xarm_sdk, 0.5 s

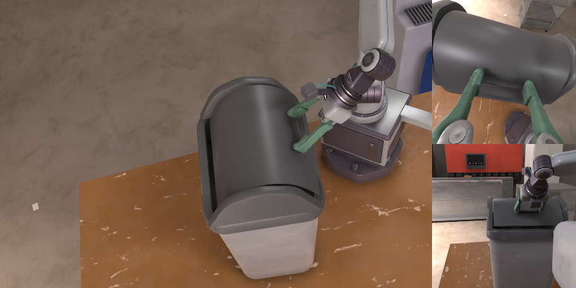R 304 -23 475, 41 -56 -72, -81 -58 -1, 75. Camera 856 312 1349, -41 -44 -80, -53 83 -18
arm.set_servo_cartesian([304.1, -23.0, 474.7, -179.4, -44.1, -54.9])
arm.set_gripper_position(635)

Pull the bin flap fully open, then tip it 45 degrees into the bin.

arm.set_servo_cartesian([313.2, -38.0, 550.3, -179.2, -44.4, -55.1])
arm.set_gripper_position(575)
